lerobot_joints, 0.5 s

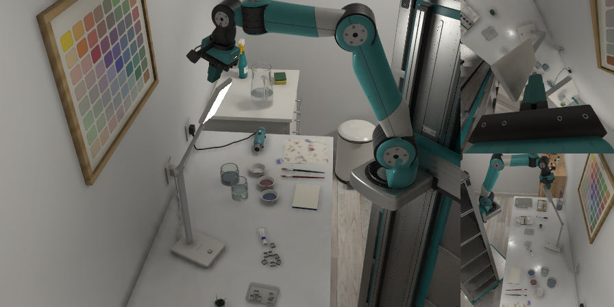R joints 45 16 77 15 70 -83, 551 -478 1477, 14 -27 -95, 36 -88 30, 0. Torso joints 907. Camera 1181 573 2070, -44 -69 -57, -82 57 -6
{"j1.pos": 45.4, "j2.pos": 15.9, "j3.pos": 76.5, "j4.pos": 15.0, "j5.pos": 70.0, "j6.pos": -82.5, "grip.pos": 0, "t1.pos": 906.5}

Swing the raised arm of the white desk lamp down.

{"j1.pos": 43.9, "j2.pos": 16.3, "j3.pos": 76.6, "j4.pos": 13.4, "j5.pos": 68.9, "j6.pos": -80.1, "grip.pos": 0, "t1.pos": 906.5}
